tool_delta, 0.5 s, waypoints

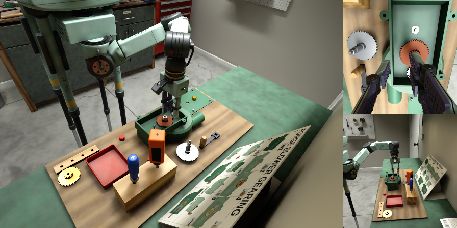R 37 466 525, 1 100 -1, -68 1 74, 32. Camera 623, 5 68 73, 100 -8 0

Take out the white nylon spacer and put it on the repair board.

R499530498499500500500
